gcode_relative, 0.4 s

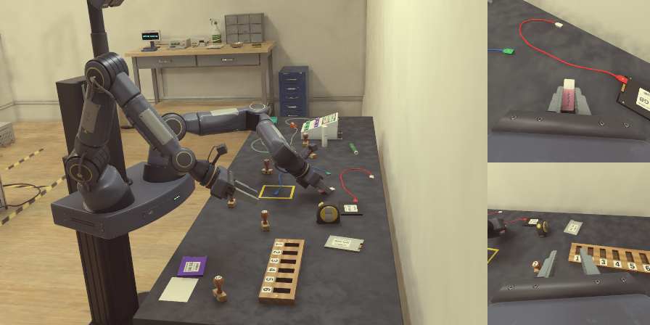R 584 -85 160, 70 47 -53, 56 -83 0, 44. L 611 368 16, 43 57 -69, 79 -61 0, 21. Base. Camera 1287 -1220 733, -51 79 -33, 85 52 -6

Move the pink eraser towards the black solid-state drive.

T2 G91 G1 X0.0 Y0.0 Z0.0 A0.0 B0.0 C0.0 S41.9
